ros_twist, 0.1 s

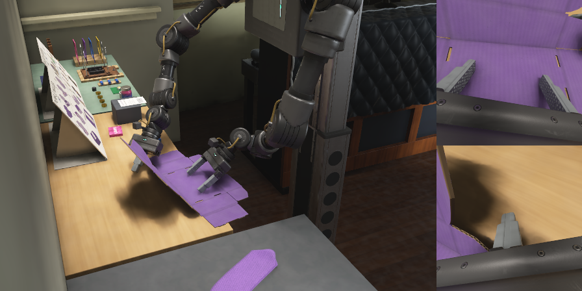R 582 -104 803, 59 49 -64, 67 -74 5, 0. L 405 39 798, 80 -2 -59, -2 -100 0, 108. Base. Camera 832 1291 1650, -33 -81 -48, -92 38 -1

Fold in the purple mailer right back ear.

right_twist: {linear: {x: 0.000, y: 0.000, z: 0.000}, angular: {x: 0.00, y: 0.00, z: 0.00}}
right_gripper: {position: 0.000}
left_twist: {linear: {x: 0.000, y: 0.000, z: 0.000}, angular: {x: 0.00, y: 0.00, z: 0.00}}
left_gripper: {position: 0.108}
cmd_vel: {linear: {x: 0.000, y: 0.000}, angular: {z: 0.00}}
